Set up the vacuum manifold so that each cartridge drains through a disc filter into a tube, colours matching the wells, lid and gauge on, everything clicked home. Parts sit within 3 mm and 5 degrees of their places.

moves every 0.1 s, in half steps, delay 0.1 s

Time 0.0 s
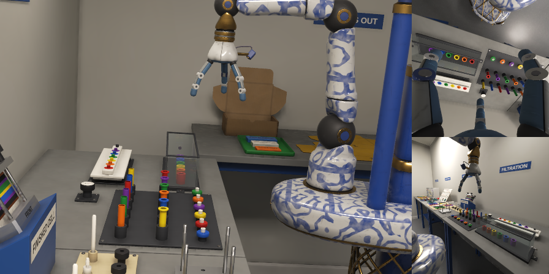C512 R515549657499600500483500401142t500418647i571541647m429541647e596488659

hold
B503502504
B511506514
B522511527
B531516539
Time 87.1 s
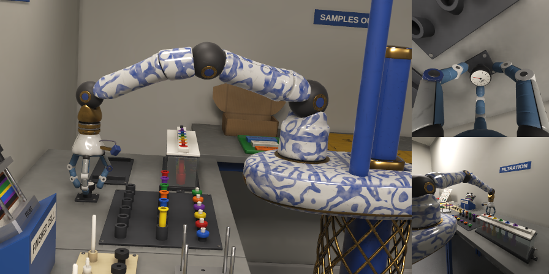C512 R427614618500600500416500446040t500472646i525514647m476514647e503523613

Rt500503499i495497498m505497498
Rt500511495i484491492m516491492
R500500500t500521489i472484482m527484483
Rt500526487i468482479m531482479
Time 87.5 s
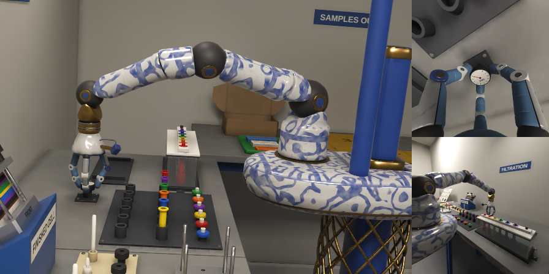C512 R427614618500600500416500446034t500475646i522512646m478512646e503523613

Rt500525487
hold
Rt500524488
hold
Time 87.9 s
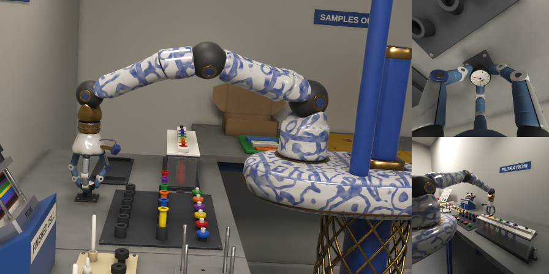C512 R427614618500600500416500446033t500476646i521512646m479512646e503523613

hold
R502480501t500532480i460477467m540478468
R502460501t500534479i458476464m541477465
R503444508t500534478i458476463m542476464
R509436519
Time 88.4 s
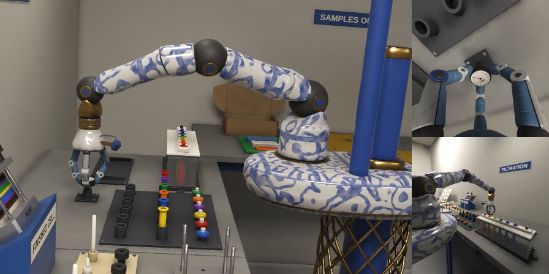C512 R428608618500600500416500446032t500477645i521512646m479512646e504519613

R526442548
R539454573e523444512
R546464587
R548470592
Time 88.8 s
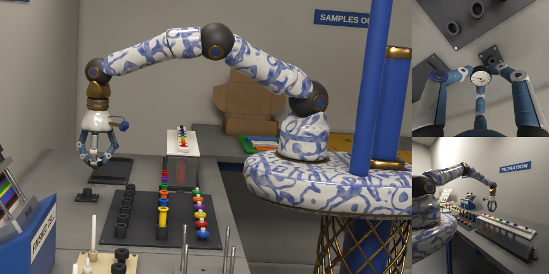C512 R435596632499600500416499446032t500477645i521513646m479513646e509507616

R551474595
R551476595
R552474593e517464531
R549474594
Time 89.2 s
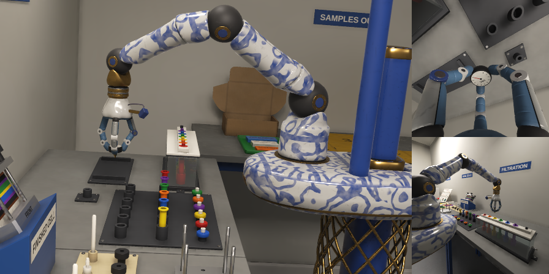C512 R444592650499600500416499446032t500477645i521513646m479513646e514496623

R549474594
R549474594
R550474593
R550474593e511478537
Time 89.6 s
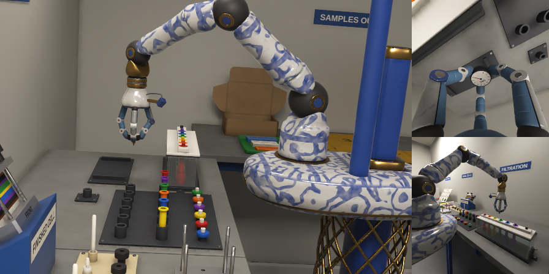C512 R456586673499600500416499446032t500477645i521513646m479513646e518489632

R549476594
R550476593
R550476593t500532480i458475462m542476463
R550474593
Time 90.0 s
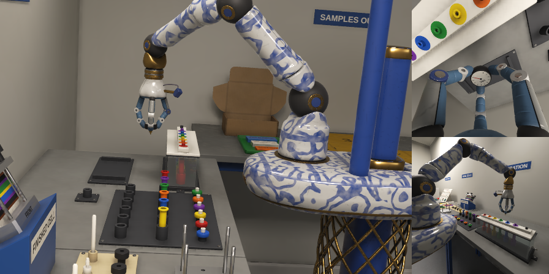C512 R465581690499600500416499445032t500477645i521513646m479513646e520485642

R550474593
R550474593e503500545
R549476594
R548480592
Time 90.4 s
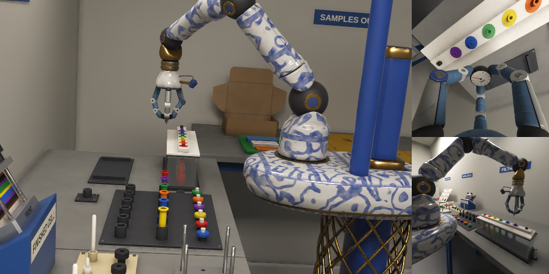C512 R476576711500600500416499446032t500477645i521512646m479513646e522485652

R545490584
R540504571
R525522545
R509530519
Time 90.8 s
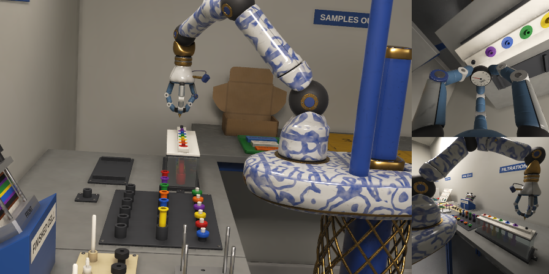C512 R485575727500600500416500446032t500477645i521512646m479513646e522486661

R503524503
R500512500
R500504500
R500502500
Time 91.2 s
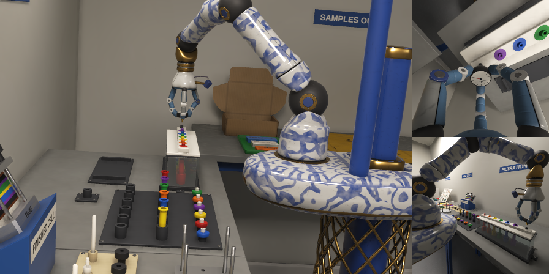C512 R486579729500600500416500446032t500477645i521512646m479513646e521487662

hold
hold
hold
R501502498
R503504499
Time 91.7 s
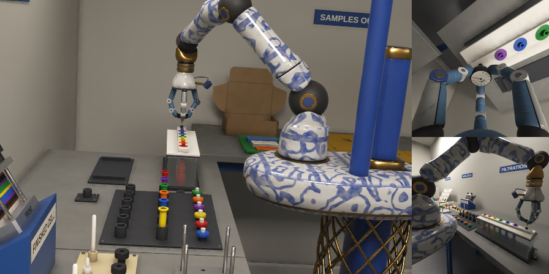C512 R486580729500600500416500446032t500477645i521512646m479513646e521488662

R502508501
R502514501e491510501
R502516501e489510500
R500514500
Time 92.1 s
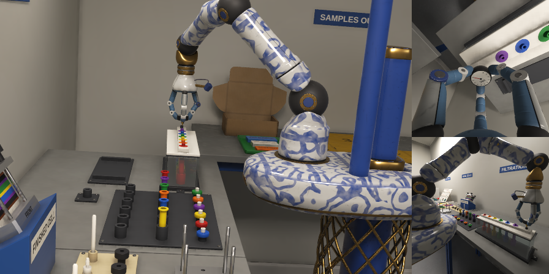C512 R486582729500600500416500446032t500477645i521512646m479513646e519489662

R500514500
R500516500
R501520498
R501524498t500532481i458477464m542477464
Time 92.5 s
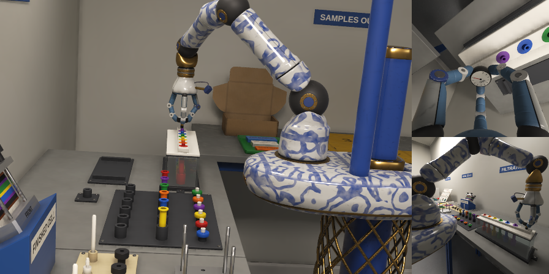C512 R486584729499600501416500446032t500477644i521512645m479512645e519489662

R500528500t500533479i458476464m541476464
R500530500
R500530500
hold
